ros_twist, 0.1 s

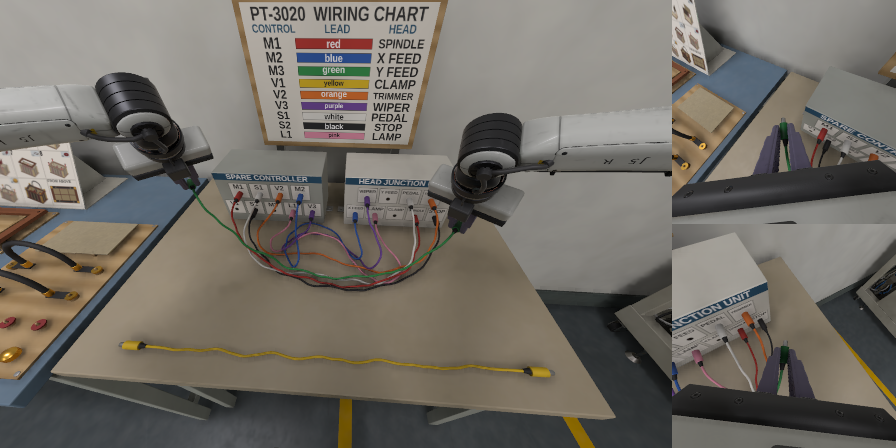R 526 -250 138, 38 -31 -87, -63 -78 1, 14. L 580 372 194, 51 37 -77, 61 -79 3, 14. Base. Head 3 44. Camera 152 4 487, 72 4 -69, 5 -100 0

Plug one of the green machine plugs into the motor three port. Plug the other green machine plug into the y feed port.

right_twist: {linear: {x: 0.125, y: 0.099, z: 0.031}, angular: {x: 0.00, y: 0.02, z: 0.61}}
right_gripper: {position: 0.000}
left_twist: {linear: {x: 0.025, y: -0.237, z: 0.015}, angular: {x: 0.01, y: -0.04, z: -0.71}}
left_gripper: {position: 0.000}
cmd_vel: {linear: {x: 0.000, y: 0.000}, angular: {z: 0.00}}
head: {pan: 0.00, tilt: 0.00}
